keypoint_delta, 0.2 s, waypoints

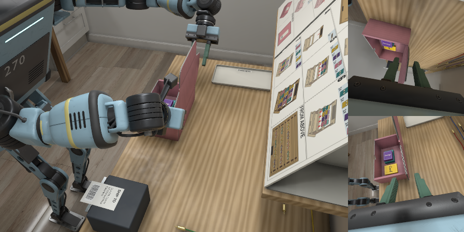R -25 525 553, 21 71 68, 96 -1 -29, 40. L 67 539 848, -21 71 -68, 96 0 -29, 34. Base. Camera 682, -2 69 73, 100 3 0

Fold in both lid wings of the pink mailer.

R505518518 L498504496469500509533500490 B500500500
